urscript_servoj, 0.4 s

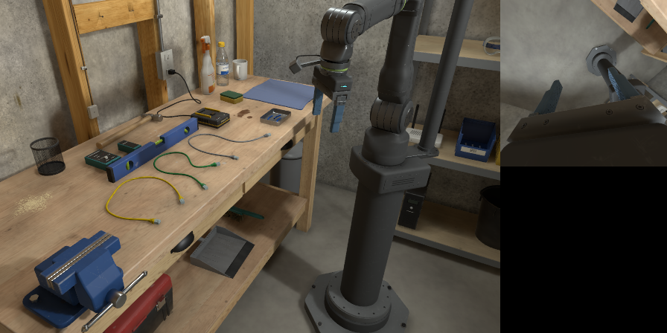R joints -35 11 85 -4 84 34, 392 242 419, 3 -6 -100, 3 -100 6, 89. Camera 812 1052 800, -23 -83 -50, -96 27 0
servoj([-0.6093, 0.1957, 1.4890, -0.0646, 1.4671, 0.5876])
rq_move(48)

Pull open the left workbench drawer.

servoj([-0.6611, 0.3414, 1.5145, -0.3299, 1.3351, 0.5969])
rq_move(232)
